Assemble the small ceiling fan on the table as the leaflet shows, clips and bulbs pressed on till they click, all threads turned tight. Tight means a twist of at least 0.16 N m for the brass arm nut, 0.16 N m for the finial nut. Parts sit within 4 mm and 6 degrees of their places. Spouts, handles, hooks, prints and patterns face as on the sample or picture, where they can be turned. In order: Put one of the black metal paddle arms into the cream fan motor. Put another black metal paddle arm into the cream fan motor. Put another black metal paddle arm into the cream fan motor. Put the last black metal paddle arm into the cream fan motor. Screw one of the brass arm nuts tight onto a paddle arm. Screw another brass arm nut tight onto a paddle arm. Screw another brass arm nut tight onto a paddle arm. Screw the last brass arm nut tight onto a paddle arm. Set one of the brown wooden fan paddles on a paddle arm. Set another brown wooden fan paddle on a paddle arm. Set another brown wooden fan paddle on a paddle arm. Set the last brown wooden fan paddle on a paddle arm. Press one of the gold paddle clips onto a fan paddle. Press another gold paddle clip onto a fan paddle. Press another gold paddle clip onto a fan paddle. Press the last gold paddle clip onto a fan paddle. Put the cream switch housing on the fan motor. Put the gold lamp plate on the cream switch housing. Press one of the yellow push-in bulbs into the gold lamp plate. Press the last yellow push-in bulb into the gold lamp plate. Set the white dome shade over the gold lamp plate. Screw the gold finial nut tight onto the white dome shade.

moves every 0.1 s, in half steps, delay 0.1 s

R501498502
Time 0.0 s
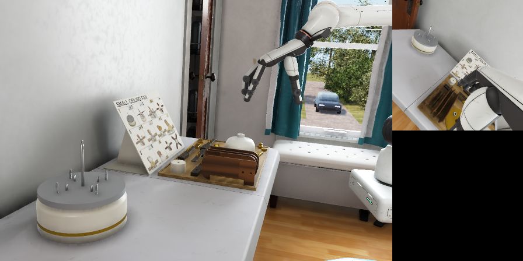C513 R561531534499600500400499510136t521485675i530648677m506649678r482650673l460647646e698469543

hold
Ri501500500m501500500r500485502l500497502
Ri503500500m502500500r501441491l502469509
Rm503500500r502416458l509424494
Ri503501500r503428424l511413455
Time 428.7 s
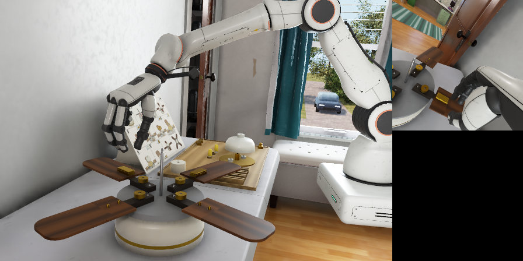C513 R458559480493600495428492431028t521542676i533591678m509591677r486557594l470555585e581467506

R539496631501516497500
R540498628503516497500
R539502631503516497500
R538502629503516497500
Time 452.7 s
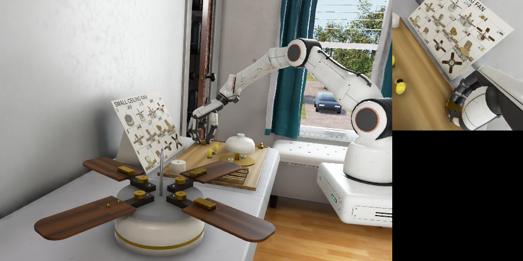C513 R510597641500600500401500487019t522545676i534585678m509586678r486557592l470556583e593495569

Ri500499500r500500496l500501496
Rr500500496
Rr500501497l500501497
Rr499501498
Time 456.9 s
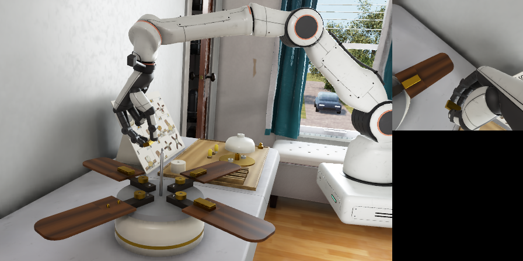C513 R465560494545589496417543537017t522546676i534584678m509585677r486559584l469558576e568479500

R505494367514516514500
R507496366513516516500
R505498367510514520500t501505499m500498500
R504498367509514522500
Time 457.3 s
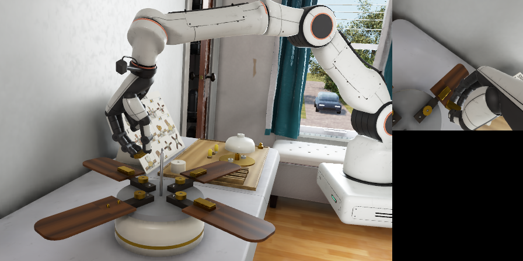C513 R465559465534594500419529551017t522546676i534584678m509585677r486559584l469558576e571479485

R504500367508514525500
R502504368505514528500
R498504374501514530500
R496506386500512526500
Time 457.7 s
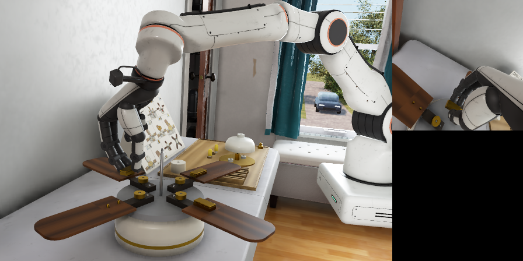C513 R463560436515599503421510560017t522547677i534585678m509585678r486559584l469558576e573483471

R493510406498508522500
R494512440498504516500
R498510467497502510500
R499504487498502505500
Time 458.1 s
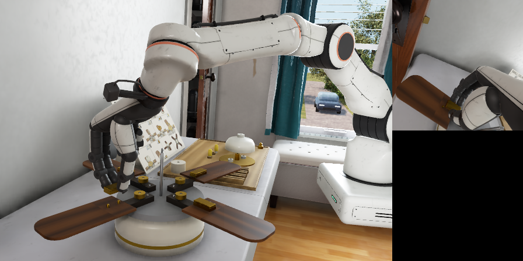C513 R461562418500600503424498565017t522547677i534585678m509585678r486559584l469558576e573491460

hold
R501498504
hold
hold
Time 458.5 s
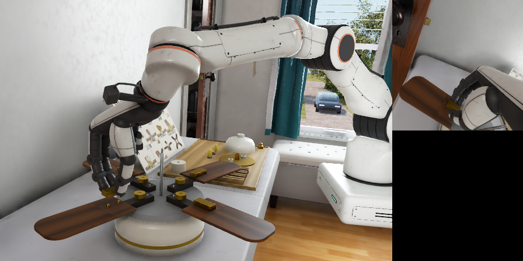C513 R461563417499600502424498565017t522547677i534585678m509585678r486559584l469558576e573492459

hold
R501498504
R502498506
R504498505
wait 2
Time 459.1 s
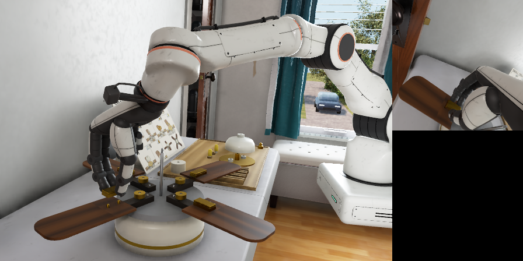C513 R461563417499600502424498565017t522547677i534585678m509585678r486559584l469558576e573491459

hold
R498508505
R497520508
R496526506
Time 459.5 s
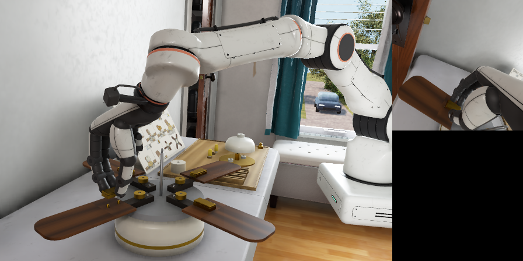C513 R460565418499600502424498565017t522547677i534585678m509585678r486559584l469558576e573491459

R499520503501500502500
R503514501t501505499i500498500m499497499
R503510501
hold
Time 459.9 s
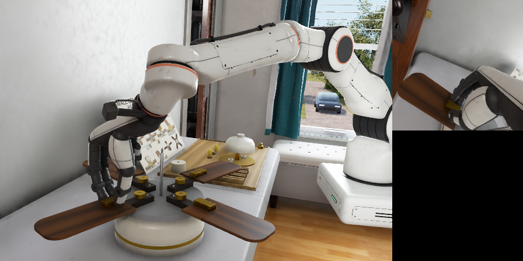C513 R460570418498600503424497565017t522547677i534585678m509585678r486559584l469558576e572493459

R501500504
Rt501504499m500498499
R503500501i499499499r500500501
Rt500503499m500499499
Rt500501500i500499500m500499500r500500501
Rt500499500i501500500m500501500r500500499
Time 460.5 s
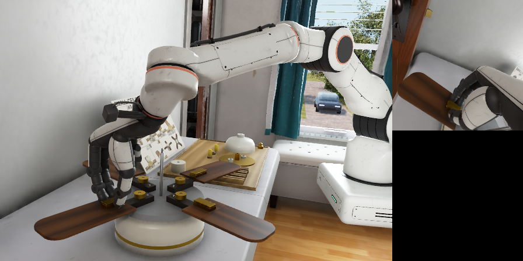C513 R460570418498600502424497565018t522546677i534585678m509585678r486559585l469558576e572493459

Rt500498500i501501500m500501500r500500499
Rt500498500i500502500m500502500
Rt500497500i500503500m500503500
Rt500495500i500505500m500504500
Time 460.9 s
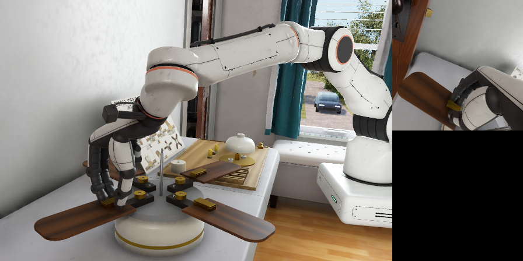C513 R460570418498600503424497565021t522545677i534586678m509587678r486559584l469557576e572493459

hold
Rt500496500
hold
Rt501498500
hold
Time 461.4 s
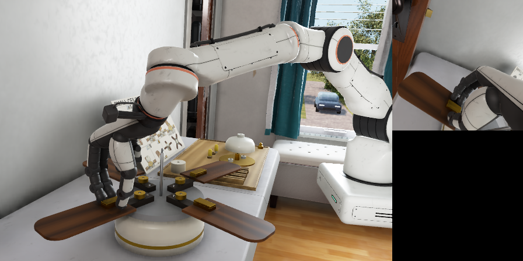C513 R460570418498600503424497565030t522539676i534591678m509590678r486559584l469557576e572493459

hold
R501496502t499501500i499500500m500501500r500498510l501498508
Rt499504499i499498499m500499499r500498509
Rt500510498i499495499m500496499r500499504l501499504
R503496503t501515496i499493498m500493497r500500496l501501496
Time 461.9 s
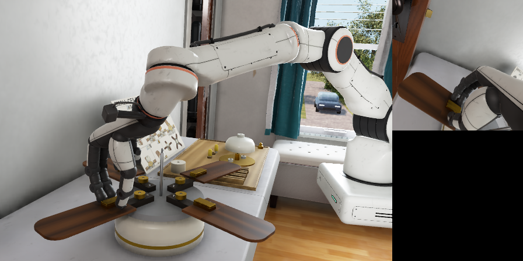C513 R459570418498600503424497565028t522541676i534590678m509590677r486557592l470555583e572493459

R503486503t499499501i500502501m500502501r500500502l500500501
R503476501t499495502r500500503
R501474502t499493502i501505501r500500503l500500503
R501480504t500497501i500502500r500500501l500500501
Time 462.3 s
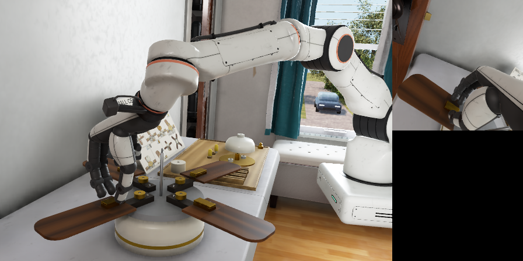C513 R460567418498600502424497565026t521543676i533590678m509590678r486557593l470555584e573492459

R493486509501500504500
R483488517503500507500t500501500
R481498518505500507500
R485506517505500507500
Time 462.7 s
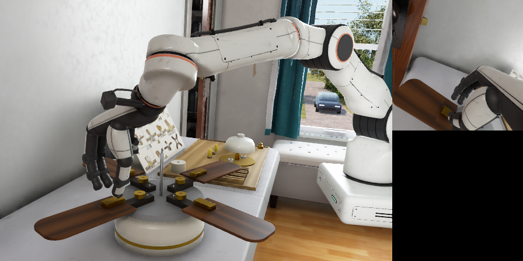C513 R457565420495600504424493565028t521541677i533591678m509591678r486557593l470555584e573492460

R493512509
R500512504
R503516501
R503524501
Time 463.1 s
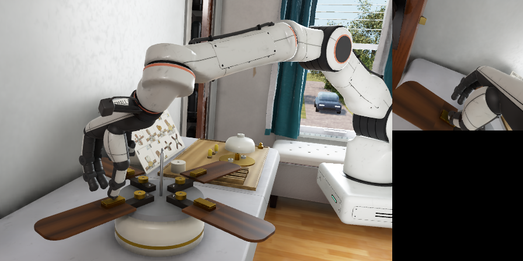C513 R455567422493600506424491565027t521543677i533591678m509591678r486557593l470555584e572492460

R501534504t500499500
R502540506
R502540506t502497501
hold
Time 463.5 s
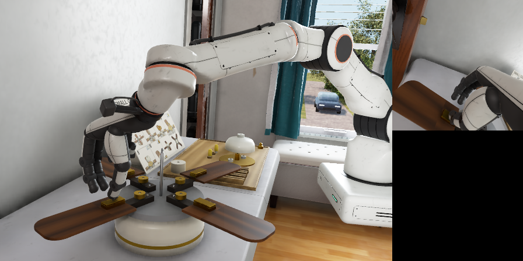C513 R455567421493600504424492565026t520544675i533591678m509591678r486557593l470555584e572492460

hold
R502528506t503495502
R502514506
R501496504t503494503
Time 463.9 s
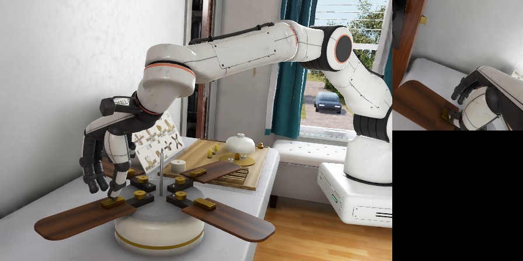C513 R455567421493600504424493565026t521544676i533591678m509591678r486557593l470555584e572492460

R503478501
R504468499t502495502
R504470499t499501499
R503484501t498503499
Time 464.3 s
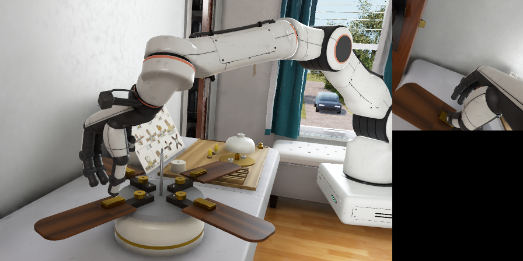C513 R455563421493600505425491565032t523538678i533591678m509591678r486557593l470555584e572492460

hold
Rt499502499
hold
R503496503t500498499i500502500m500503500
R504490516498506501500t500492500i500508500m500508500
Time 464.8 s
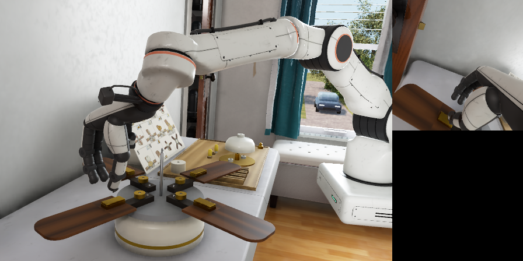C513 R455562421493600506425491565028t521542677i533591678m509591678r486557593l470555584e572492460

R508482536497514499500t500487500i500513500m500513500
R516478573495528498500t500486500i500514500m500514500
R524480604492542497500
R528486625492550497500
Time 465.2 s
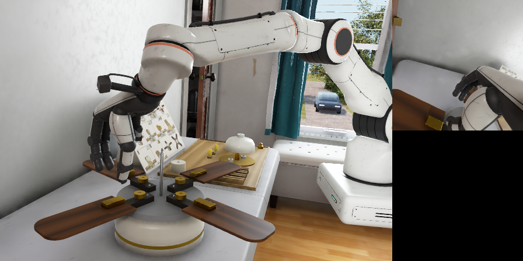C513 R457559432494600504435493576056t521528676i533606678m509605678r486557593l470555584e573488463

R531494632494554496500
R532498636494556496500
R532500636496556495500
R533502638496556495500
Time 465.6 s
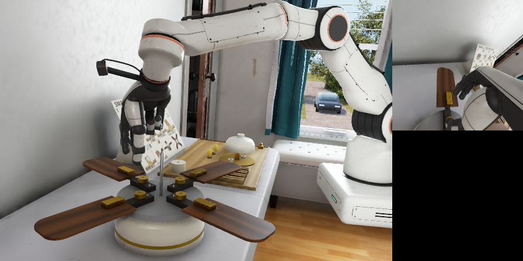C513 R464558460496600499471500596061t521525676i533608678m509608678r486557593l470555584e574481473

R531506634498556494500
R531508634499556496500
R531512634499558496500
R532514636500558496500
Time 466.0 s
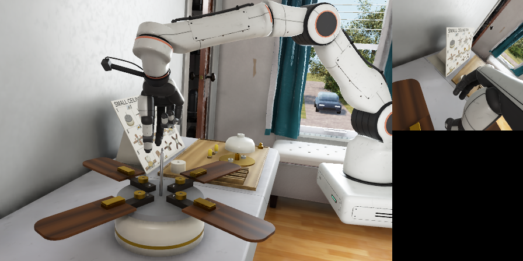C513 R471560488497600497512504599061t521525676i533608678m509608678r486557593l470555584e572478484

R531518632500556496500
R531524634503556497500
R531526632503556497500
R531534628502554495500
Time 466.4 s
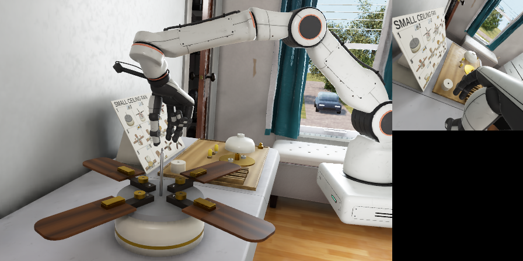C513 R477564517497600497552504586061t521525676i533608678m509608678r486557593l470555584e568479496

R529540622502552495500
R524548600503542497500
R519550574503532497500
R511544545504518499500
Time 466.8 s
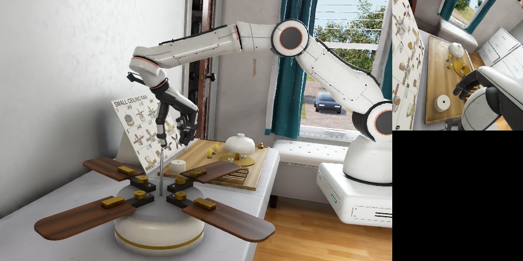C513 R483573540499600499578502562061t521525676i533608678m509608678r486557593l470555584e562486508

R506532521502508499500
R504514505
hold
hold
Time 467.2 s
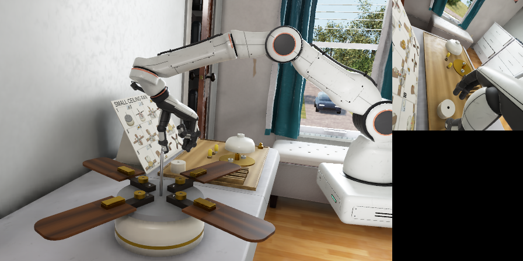C513 R484579545500600500582501557061t521525676i533608678m509608678r486557593l470555584e560490511

hold
hold
R501500497
hold
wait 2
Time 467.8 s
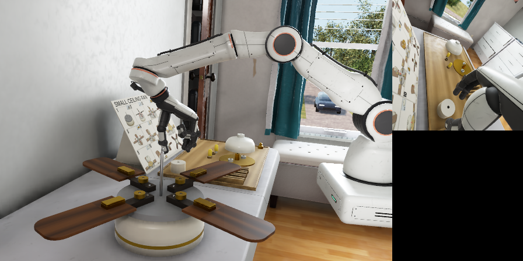C513 R484580545500600500582500557061t521525676i533608678m509608678r486557593l470555584e560490511

R507514506
R513534510
R513550510
R509552507500500500500
